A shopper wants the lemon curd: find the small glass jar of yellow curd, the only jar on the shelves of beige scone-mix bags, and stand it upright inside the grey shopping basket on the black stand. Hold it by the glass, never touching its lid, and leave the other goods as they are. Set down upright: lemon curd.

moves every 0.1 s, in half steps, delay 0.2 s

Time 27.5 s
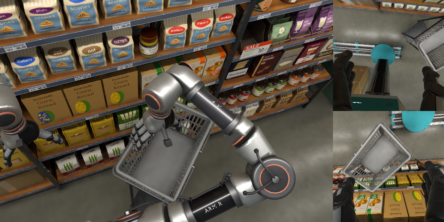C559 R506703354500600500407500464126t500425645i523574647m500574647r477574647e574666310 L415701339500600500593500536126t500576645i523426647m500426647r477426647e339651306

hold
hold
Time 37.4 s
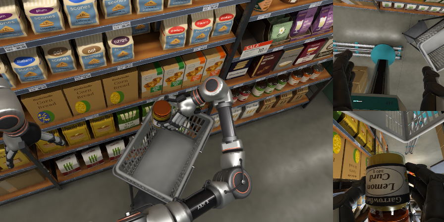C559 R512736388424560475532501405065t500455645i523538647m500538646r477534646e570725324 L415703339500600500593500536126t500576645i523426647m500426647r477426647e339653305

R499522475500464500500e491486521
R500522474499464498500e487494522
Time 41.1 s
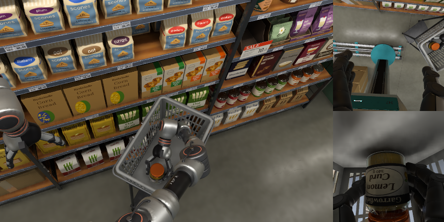C559 R512830364482561423597500477065t500456645i523538647m500538646r477534646e542742347 L415703339500600500593500536126t500576645i523426647m500426647r477426647e339654305

R500496500
R500496500
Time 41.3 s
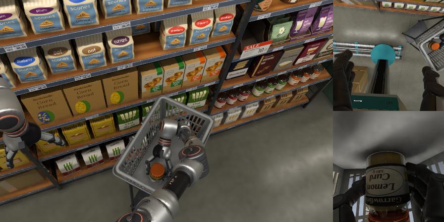C559 R512830364482561423597500477065t500455645i523538647m500538646r477534646e542743347 L415703339500600500593500536126t500576645i523426647m500426647r477426647e339654305

hold
hold
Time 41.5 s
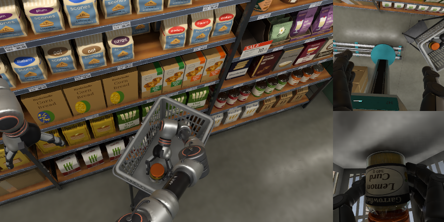C559 R512830364482561423597500477065t500455645i523538647m500538646r477534646e542742347 L415703339500600500593500536126t500576645i523426647m500426647r477426647e339654305

hold
hold
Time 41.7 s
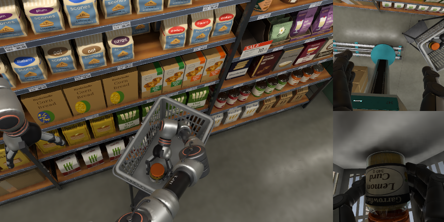C559 R512830364482561423597500477065t500455645i523538647m500538646r477534646e542742347 L415703339500600500593500536126t500576645i523426647m500426647r477426647e339654305

R499500498t500520498i500489499m500489499r500490499
Rt500505500i500497500m500497500r500498500
Rt500499500i500501500m500501500r500501500
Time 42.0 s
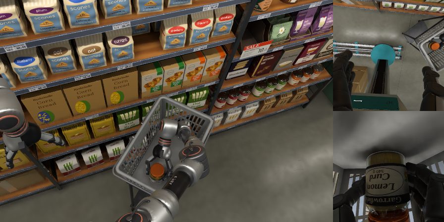C559 R512830364482561423597500477065t500455645i523538647m500538647r477534646e542742347 L415703339500600500593500536126t500576645i523426647m500426647r477426647e339654305

Rt500499500i500501500m500501500r500501500
Rt500498500i500502500m500502500r500502500
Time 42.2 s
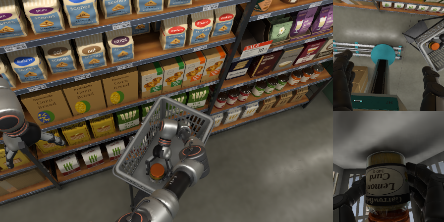C559 R512830364482561423597500477070t500453645i523541647m500540647r477536647e542742347 L415703339500600500593500536126t500576645i523426647m500426647r477426647e339654305

Rt500498500i500502500m500502500r500502500
Rt500494500i500508500m500508500r500509500
Rt500489500i500513500m500513500r500517500
Ri500512500m500512500r500516500
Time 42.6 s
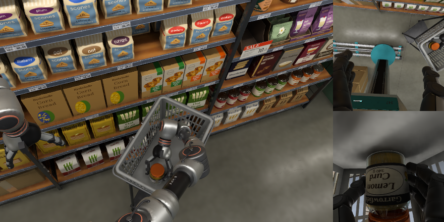C559 R512830364482561423597500477073t500451645i523542647m500542647r477538647e542742347 L415703339500600500593500536126t500576645i523426647m500426647r477426647e339654305

Rt500495500
Rt500499500
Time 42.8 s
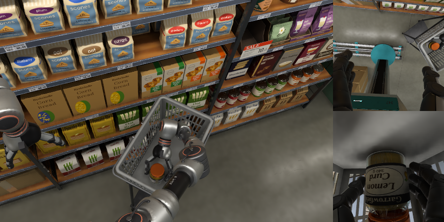C559 R512830364482561423597500477089t500445645i523551647m500551647r477550647e542742347 L415703339500600500593500536126t500576645i523426647m500426647r477426647e339654305

hold
hold
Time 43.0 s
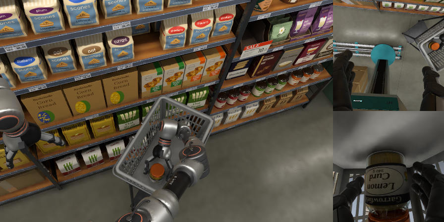C559 R512830364482561423597500477092t500444645i523554647m500554647r477554647e542742347 L415703339500600500593500536126t500576645i523426647m500426647r477426647e339654305

hold
R499494503
R500474506
R504452509
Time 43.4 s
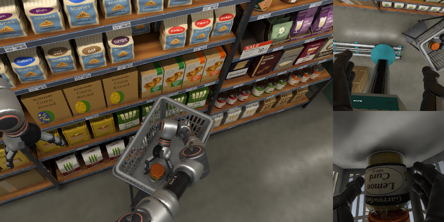C559 R512829364482561423597500477092t500444645i523554647m500554647r477554647e542742347 L415703339500600500593500536126t500576645i523426647m500426647r477426647e339654305

R504434511
R503424512
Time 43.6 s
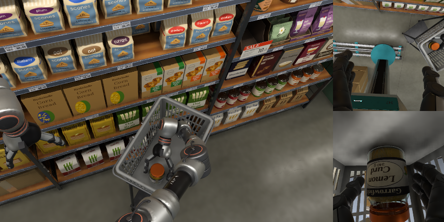C559 R512824365482561423597500477092t500444645i523554647m500554647r477554647e545739347 L415703339500600500593500536126t500576645i523426647m500426647r477426647e339654305

R503418512
R502414510
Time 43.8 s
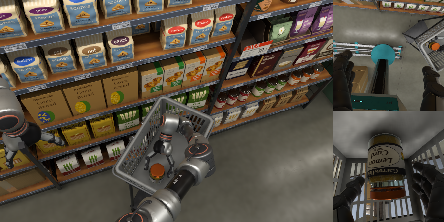C559 R513813367482562423597500477092t500444645i523554647m500554647r477554647e548734346 L415703339500600500593500536126t500576645i523426647m500426647r477426647e339654305

R500404506
R501396502
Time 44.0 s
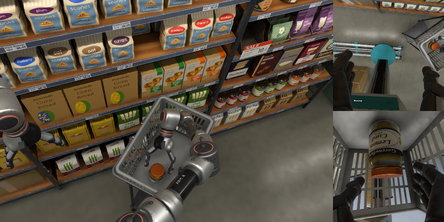C559 R513806367482562423597500477092t500444645i523554647m500554647r477554647e552729345 L415703339500600500593500536126t500576645i523426647m500426647r477426647e339654305

R500392500
R500392500
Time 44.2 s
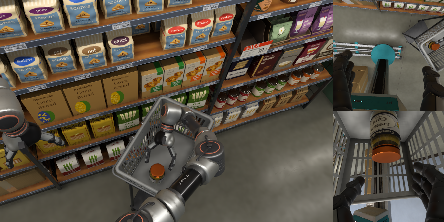C559 R513795368482562423597500477092t500444645i523554647m500554647r477554647e555724344 L415703339500600500593500536126t500576645i523426647m500426647r477426647e339654305

R501394502
R501400502
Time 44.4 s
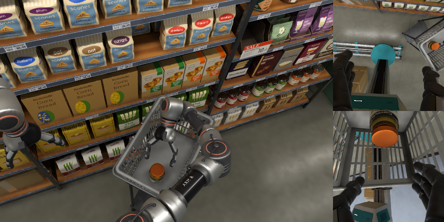C559 R513780367482562424597500477092t500444645i523554647m500554647r477554647e559720342 L415703339500600500593500536126t500576645i523426647m500426647r477426647e339654305

R500418500e511466496
R498440501e503468503
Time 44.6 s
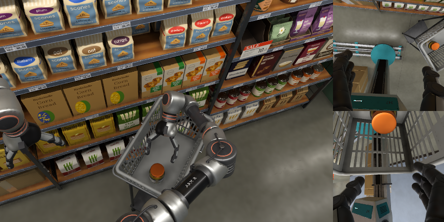C559 R513769368482562424597500477092t500444645i523554647m500554647r477554647e561716340 L415703339500600500593500536126t500576645i523426647m500426647r477426647e339654305

R499470503e501482502
R500492500
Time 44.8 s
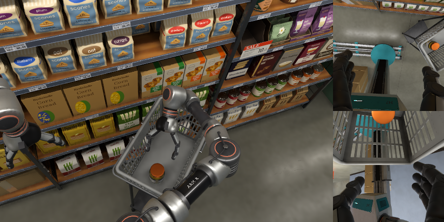C559 R513765368482562423597500477092t500444645i523554647m500554647r477554647e562712340 L415703339500600500593500536126t500576645i523426647m500426647r477426647e339654305

hold
hold
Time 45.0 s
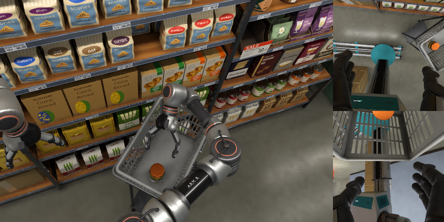C559 R513764368482561423597500477092t500444645i523554647m500554647r477554647e562711340 L415703339500600500593500536126t500576645i523426647m500426647r477426647e339654305

hold
hold
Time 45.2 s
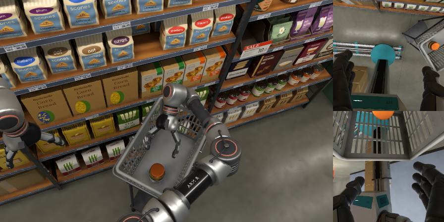C559 R513764368482561423597500477092t500444645i523554647m500554647r477554647e562711340 L415703339500600500593500536126t500576645i523426647m500426647r477426647e339654305

hold
hold
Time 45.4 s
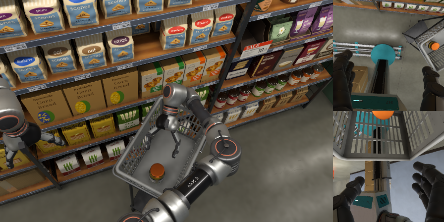C559 R513764368482561423597500477092t500444645i523554647m500554647r477554647e562711340 L415703339500600500593500536126t500576645i523426647m500426647r477426647e339654305

hold
hold
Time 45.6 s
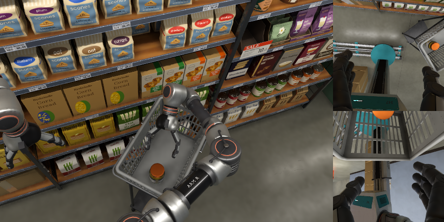C559 R513764368482561423597500477092t500444645i523554647m500554647r477554647e562711340 L415703339500600500593500536126t500576645i523426647m500426647r477426647e339654305

hold
hold
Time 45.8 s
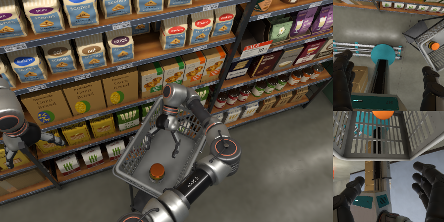C559 R513764368482561423597500477092t500444645i523554647m500554647r477554647e562711340 L415703339500600500593500536126t500576645i523426647m500426647r477426647e339654305

done
